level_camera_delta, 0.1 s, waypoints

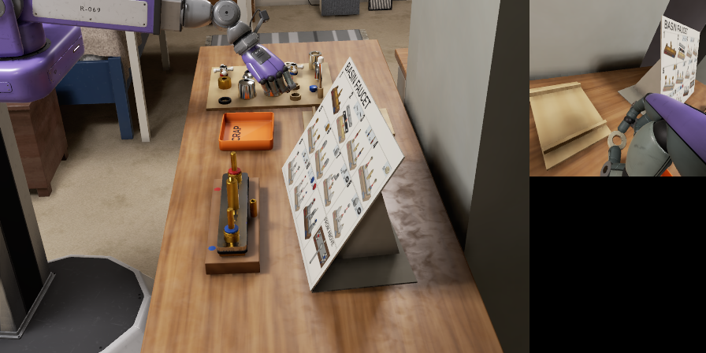R 19 719 1539, 29 94 19, 56 0 -83, 5, tips 17 29 105, 19 64 104, 7 33 73, -8 30 67, -17 31 59. Camera 824, -2 53 85, 100 4 0

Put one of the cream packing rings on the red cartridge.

R492485395500484499495t500503498i500497499m500500500r500500498l501500501
